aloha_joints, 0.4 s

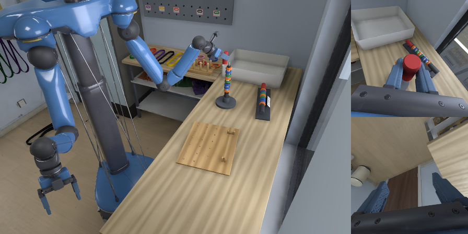R joints 23 20 110 0 -108 -23, 548 -417 241, 35 -15 -93, 3 99 -15, 94. L joints 50 19 126 -22 -93 -164, 354 676 378, 18 80 -58, 98 -22 1, 29. Torso joints 716. Base. Camera 1205 -366 1003, -62 47 -63, 64 77 -6
[0.881, 0.333, 2.194, -0.378, -1.622, -2.871, 0.31, 0.408, 0.349, 1.923, 0.003, -1.885, -0.405, 1.00, 0.716, 0.000, 0.000, 0.000]

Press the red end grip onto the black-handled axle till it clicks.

[0.980, 0.390, 2.075, -0.301, -1.539, -2.905, 0.00, 0.409, 0.349, 1.921, 0.004, -1.884, -0.406, 1.00, 0.716, 0.000, 0.000, 0.000]
